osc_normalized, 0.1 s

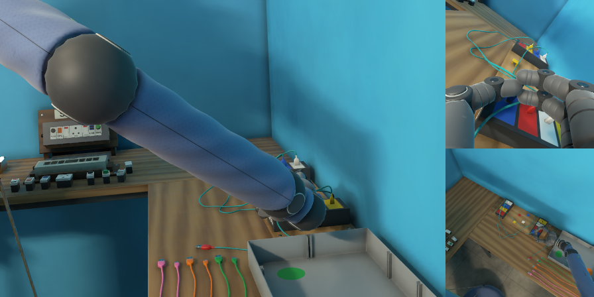R 782 -216 89, 15 97 -19, 87 -4 50, 0, tips 0 -8 158, 15 5 161, -15 8 161. Base. Camera 340 -1481 537, 23 94 -24, 97 -25 -6

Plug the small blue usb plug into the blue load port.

[-0.008, 0.003, -0.029, 0.000, 0.000, 0.000, 1.00, 0.000, 0.012, -0.005, 0.000, 0.000, 0.000, 0.000, -0.008, -0.003, 0.000, 0.000, 0.000]
